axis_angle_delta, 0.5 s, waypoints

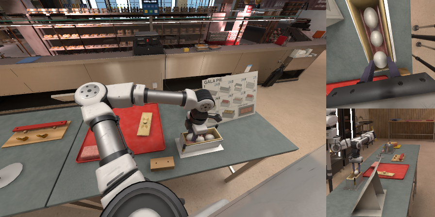R 474 -278 968, 0 -1 -100, -98 19 0, 35. Base. Camera 247 -31 1438, 67 -27 -69, -37 -93 0

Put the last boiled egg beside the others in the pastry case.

position: 0.1 0.1 -2.7; rotation: 0.93 -0.37 0.00 0.5; gripper: 3.4
base: 0.0 0.0 0.0
